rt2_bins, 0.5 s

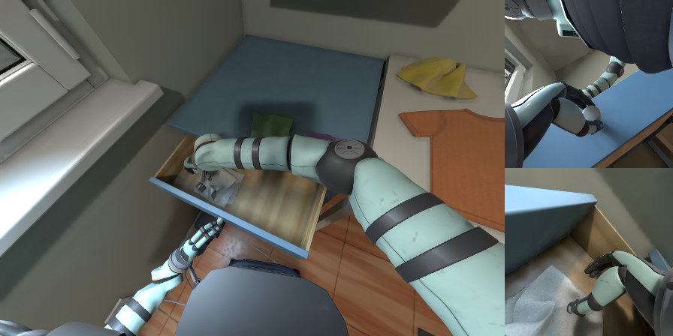R 477 257 635, 0 0 -100, 31 95 0, 56, tips 13 0 104, 18 67 105, 4 69 105. L 303 147 662, 76 -64 -13, -11 8 -99, 27, tips 14 -22 105, 19 -60 106, 4 -63 105. Base. Head 9 41. Camera 257 13 1150, 45 11 -88, 14 -99 -6

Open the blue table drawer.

0 128 127 128 128 128 128 110 127 125 128 128 134 129 128 130 128 128 128 128 128 128 128 218 128 128 128 128 128 128 128 128 128 128 128 128 128 128
